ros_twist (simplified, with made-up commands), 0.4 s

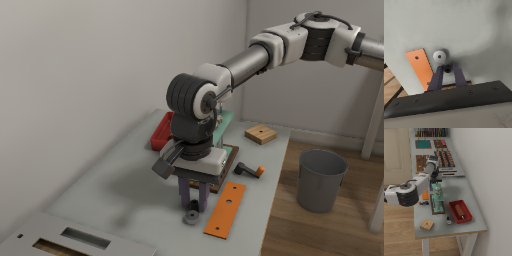R 699 316 15, 0 0 -100, 99 16 0, 26. Base. Camera 449 726 451, 46 -74 -49, -86 -51 -2

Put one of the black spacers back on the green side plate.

twist: {linear: {x: -0.001, y: -0.002, z: 0.000}, angular: {x: 0.00, y: 0.00, z: 0.00}}
gripper: {position: 0.000}
cmd_vel: {linear: {x: 0.000, y: 0.000}, angular: {z: 0.000}}
